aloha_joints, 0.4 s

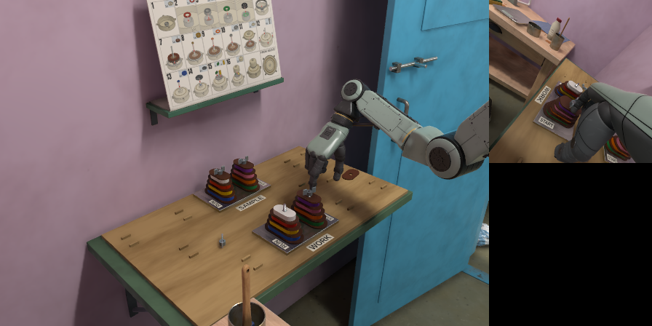R joints -4 29 75 38 -106 -88, 605 154 122, 0 0 -100, -20 98 0, 50, tips 19 9 149, 19 104 150, 8 52 89, -13 49 79. Torso joints 778. Base. Camera -330 842 777, 81 -37 -46, -43 -90 -2
[-0.065, 0.501, 1.317, 0.670, -1.847, -1.530, 0.44, 0.019, 0.009, 0.149, 0.019, 0.104, 0.150, 0.008, 0.052, 0.089, -0.013, 0.049, 0.079, 0.778, 0.000, 0.000, 0.000]

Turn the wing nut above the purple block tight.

[-0.110, 0.441, 1.414, 0.672, -1.855, -1.473, 0.43, 0.019, 0.009, 0.149, 0.019, 0.102, 0.150, 0.008, 0.052, 0.089, -0.013, 0.049, 0.079, 0.778, 0.000, 0.000, 0.000]
